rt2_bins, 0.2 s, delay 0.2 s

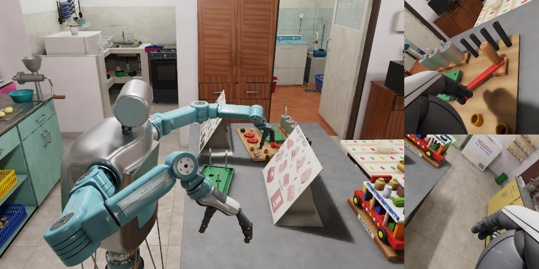R 493 -330 283, 0 0 -100, 100 0 0, 96, tips 15 -12 123, 21 106 124, 4 106 125. L 580 607 105, 0 0 -100, -47 -88 0, 96, tips 15 12 123, 24 -105 124, 6 -106 125. Base. Camera 582 -984 854, -20 89 -41, 98 22 -1

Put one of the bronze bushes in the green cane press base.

0 128 128 128 128 128 128 0 128 128 128 128 128 128 128 128 128 130 129 122 128 127 130 50 128 121 128 128 135 128 128 135 128 128 128 128
